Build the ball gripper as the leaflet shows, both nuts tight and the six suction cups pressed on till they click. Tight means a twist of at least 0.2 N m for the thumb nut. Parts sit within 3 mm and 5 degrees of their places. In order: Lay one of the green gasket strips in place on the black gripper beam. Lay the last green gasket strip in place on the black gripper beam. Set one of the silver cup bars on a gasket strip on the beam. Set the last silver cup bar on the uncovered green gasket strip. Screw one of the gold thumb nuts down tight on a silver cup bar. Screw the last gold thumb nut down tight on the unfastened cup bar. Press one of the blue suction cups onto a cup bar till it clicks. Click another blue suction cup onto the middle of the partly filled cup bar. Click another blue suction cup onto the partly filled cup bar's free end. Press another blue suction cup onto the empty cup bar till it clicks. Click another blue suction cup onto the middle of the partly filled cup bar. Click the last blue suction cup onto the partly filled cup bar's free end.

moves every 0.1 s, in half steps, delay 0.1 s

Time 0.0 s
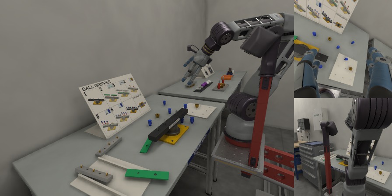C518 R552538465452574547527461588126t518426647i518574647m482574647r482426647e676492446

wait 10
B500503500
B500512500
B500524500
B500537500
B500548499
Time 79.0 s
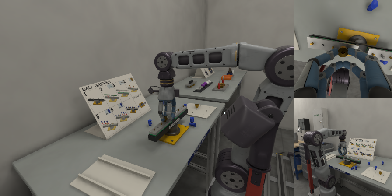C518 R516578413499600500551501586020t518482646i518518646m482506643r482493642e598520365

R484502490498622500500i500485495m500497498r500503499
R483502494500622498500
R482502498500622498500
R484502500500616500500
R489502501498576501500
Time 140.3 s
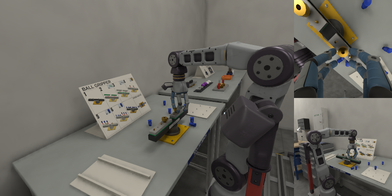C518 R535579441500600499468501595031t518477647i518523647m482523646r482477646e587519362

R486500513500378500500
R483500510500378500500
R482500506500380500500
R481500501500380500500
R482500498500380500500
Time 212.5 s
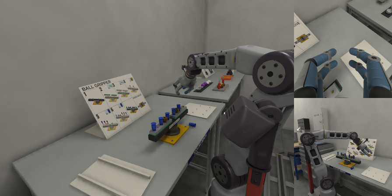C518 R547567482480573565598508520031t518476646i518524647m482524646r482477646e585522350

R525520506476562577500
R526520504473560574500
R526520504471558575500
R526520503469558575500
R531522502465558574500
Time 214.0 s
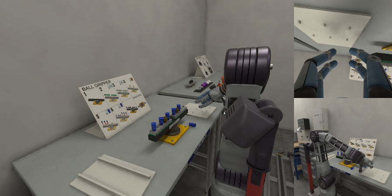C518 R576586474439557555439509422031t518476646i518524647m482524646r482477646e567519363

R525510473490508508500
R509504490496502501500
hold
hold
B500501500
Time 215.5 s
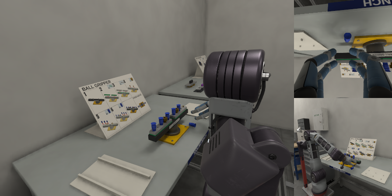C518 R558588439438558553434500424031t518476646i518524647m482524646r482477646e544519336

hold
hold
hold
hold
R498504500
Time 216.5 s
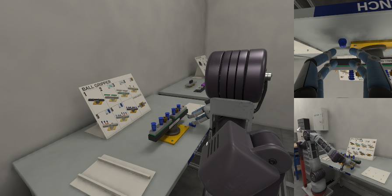C518 R554595439438558553435500424031t518476646i518524647m482524646r482477646e544519334

R488532507
R493520504
hold
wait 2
Rt500502500i500497500m500497500r500503500
Rt500506500i500493500m500494500r500507500
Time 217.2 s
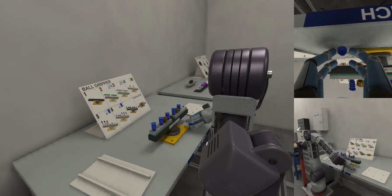C518 R552600440438558553434500424031t518476646i518523646m482523646r482477646e546518337

Rt500509500i500490500m500490500r500510500
Rt500509500i500495500m500496500r500505500
Rt500504500i500495500m500495500r500505500
Rt500504499i500491497m500493498r500507498
Rt500514493i500476489m500479490r500521490
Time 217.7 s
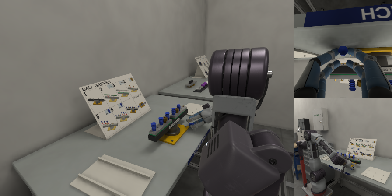C518 R552600440438558553434500424017t518484647i518517647m482515646r482486647e546518337

Rt501523488i500465480m500469482r500531482
Ri500468482m500477486r500523486
Ri500470484m500479488r500521488
Rt499521490i500473486m500480489r500520489
Rt499520491i500474487m500481490
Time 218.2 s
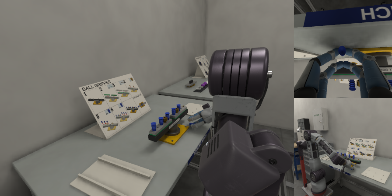C518 R552600440438558553434500424009t519486645i518511645m482505642r482495642e546518337

Rr500519490
R500486500502498499500t500525487i500467481m500474484r500526484
R500464502508492494500t500526485i500465478m500472481r500528481
R499446504519480480500t500527485i500464478m500471481r500529481
R498440508534462463500
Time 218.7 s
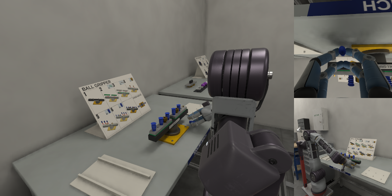C518 R552596441438558553437505422008t519487645i518511645m482505642r482496643e546518336

R495446511545446452500
R496454516551438445500
R494462515554434443500
R494468515553434445500
R494472515553432447500
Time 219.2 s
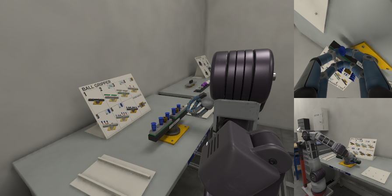C518 R551584444440564548495556418008t519488645i518511645m482505642r482496643e545519333

R496476516553430447500
R496478516552428449500
R494480515550428451500
R494482515550426451500
R494484517550424451500
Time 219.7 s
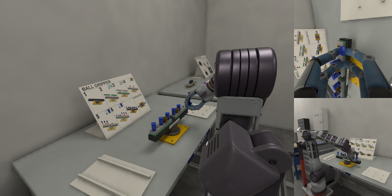C518 R549578447443571541564570468008t519488645i518511645m482505642r482496643e548518336

R494486517549424455500
R494488517546422456500
R494490515546420456500i501465479
R496492517546418458500
R494494515543422461500
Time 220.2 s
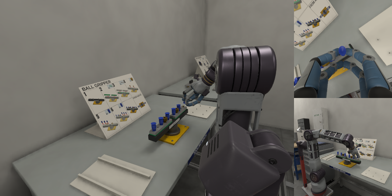C518 R548575451447578534581535547008t519488645i518512645m482505642r482496643e551518340

R494498515537428466500i501464478
R495506511529444474500
R498516510518462484500i501463478
R499518504510480492500i501463478m500472482r500528481
R500512502505492497500i501463477
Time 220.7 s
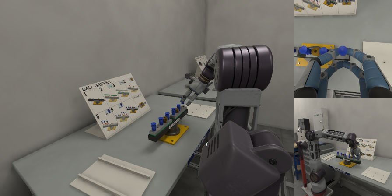C518 R547577454450582528551501586010t519487646i518513646m482505642r482496643e553517345

Rt500526485i501462477
R500498500500500500500i502462477r500527482
Ri502462477
R500500500i502462476r500528481
R502502500t499528484i502461475m500471481
R503506503499498498500i502460475r500529481
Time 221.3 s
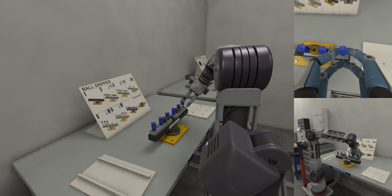C518 R547577454450582529549500587013t519486646i518514647m482505642r482496643e553517346

R505510503i502460475
R503512503i502460475
R502512500t501528484i502460475r500529480
R500512500i502459475
R500514498i502460475
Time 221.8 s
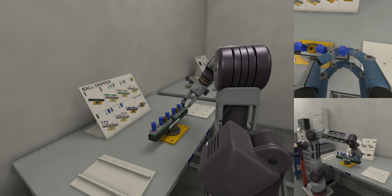C518 R548579455450582528549500587013t518486646i518515647m482505642r482496643e553517347

R500516498i502460475
R498520500t499528484i502459475
R498522500i502459475
R498522500i502459474
R500518500i502459475
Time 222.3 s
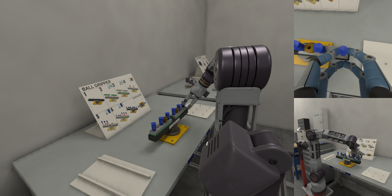C518 R548582455450582528549500587013t518486646i518515647m482505642r482496643e553517347

R500500500500500500500
R500500500498500500500
hold
hold
hold
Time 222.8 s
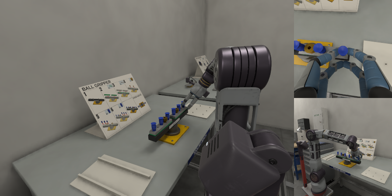C518 R548581455449581528549500587013t518486646i518515647m482505642r482496643e553517347

hold
R500500500500500500500
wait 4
R500502500t500516493i500475489m500483491r500517491
R500502500499502498500t500502499i500497499m500499499r500501499
R500502500499504498500t500499500i500500501m500501500r500498500
Ri500501500m500502500r500498500
R500504500500502500500r500499500
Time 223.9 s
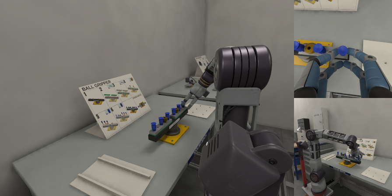C518 R548581455451582529550500587017t518483646i518517648m482507643r482493643e553517347

R500502500500504500500t500500499i500500499m500502500r500499500
Rt500496500i500504500m500504500r500496500
R500498498t500491500i500509499m500512502r500487502
R503482497500502500500t500490500i500508499m500513502r500485502
R508464494t500495500i500504499m500511502r500488502
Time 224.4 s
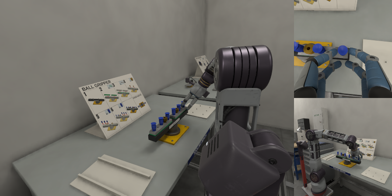C518 R548581455451582530552500586030t518477646i518523647m482515644r482485644e553517346

R517446490500500500500t500500501i500501500m500506502
R526438486500496500500m500504501r500497501
R538426481500494500500m500502501
R545420476
R545424476498496500500
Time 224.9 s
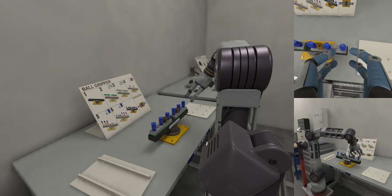C518 R554566451451582529550500586034t518475647i518525646m482524646r482476646e552517344

R538434479
R531450485
R522464487r500499500
R512482495
hold
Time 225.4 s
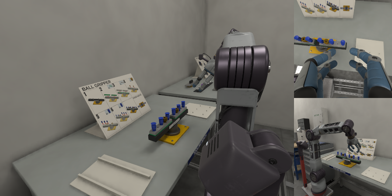C518 R563552447450582528549500587034t518475647i518525646m482524647r482476646e552517346

hold
hold
R500500500
hold
hold
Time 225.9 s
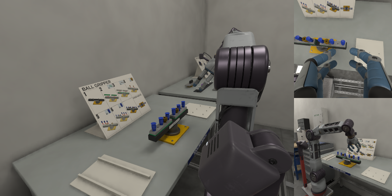C518 R563552447450582528549500587034t518475647i518525646m482524647r482475646e552517346

hold
hold
hold
hold
hold
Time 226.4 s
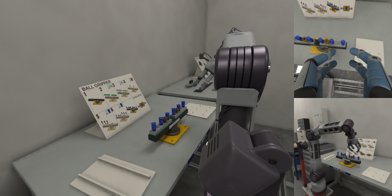C518 R563552447450582528549500587034t518475647i518525646m482524647r482475646e552517346

done
